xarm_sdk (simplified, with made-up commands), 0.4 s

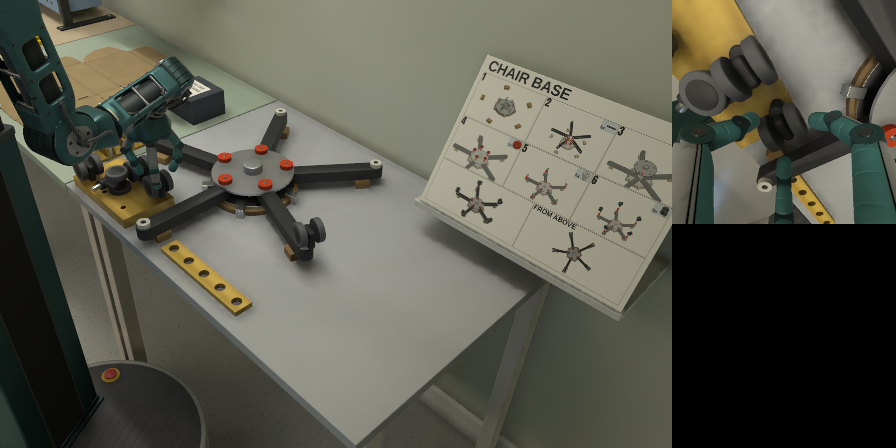R 90 303 870, 0 0 -100, 100 1 0, 63, tips 0 -40 153, 34 20 152, -35 20 152. Base. Camera 758 -701 1640, -20 76 -61, 96 28 4
arm.set_servo_cartesian([89.8, 303.3, 870.5, 179.8, 0.2, 90.7])
arm.set_gripper_position(361)
arm.move_thumb(0.0, -39.6, 152.6)
arm.move_index(34.2, 19.7, 152.4)
arm.move_middle(-34.7, 20.1, 152.3)
base.move(0.0, 0.0, 0.0)

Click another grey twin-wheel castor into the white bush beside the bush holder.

arm.set_servo_cartesian([89.6, 303.4, 854.7, 179.8, 0.0, 90.8])
arm.set_gripper_position(362)
arm.move_thumb(0.0, -39.7, 152.5)
arm.move_index(34.0, 20.3, 152.4)
arm.move_middle(-34.8, 20.2, 152.3)
